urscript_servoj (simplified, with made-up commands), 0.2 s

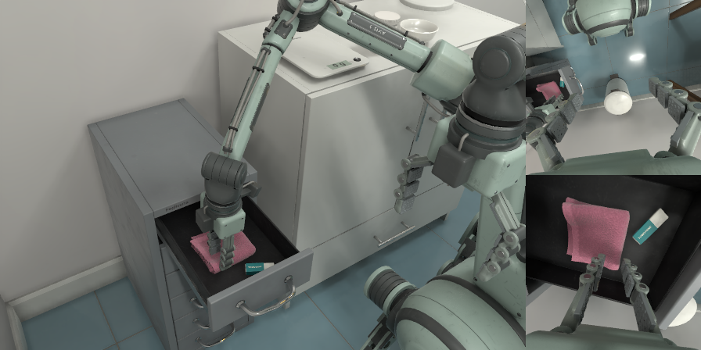R joints -56 133 28 99 103 -57 37, 535 -364 567, 0 -13 -99, 0 99 -13, 32. L joints 120 22 -85 104 121 -98 86, 407 -5 870, 0 0 -100, 0 100 0, 116. Torso joints 129. Camera 809 192 1283, -43 -64 -63, -84 54 2
right: servoj([-0.9807, 2.3223, 0.4819, 1.7336, 1.8017, -0.9989, 0.6461])
right: rq_move(184)
left: servoj([2.0960, 0.3852, -1.4810, 1.8145, 2.1192, -1.7157, 1.4929])
left: rq_move(0)
set_torso([0.129])

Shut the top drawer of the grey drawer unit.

right: servoj([-0.9692, 2.3262, 0.4829, 1.7342, 1.8080, -1.0163, 0.6442])
